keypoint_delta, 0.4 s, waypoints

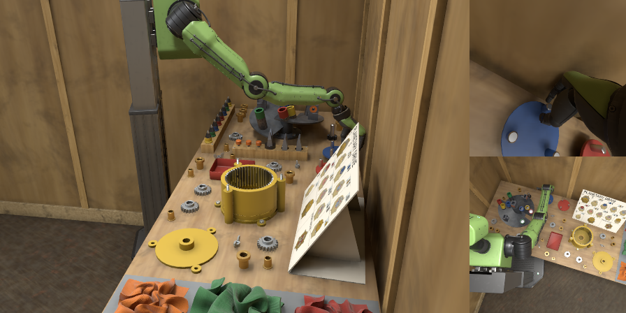R 426 738 1568, -13 99 1, 96 13 -25, 15, tips 15 26 124, 15 69 126, 6 43 75, -10 40 66. Base. Camera 782, -1 44 90, 100 2 0

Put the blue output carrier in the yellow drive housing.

R494499501516503498508499501t500500500i500500500m500500500r500500500 B500500500
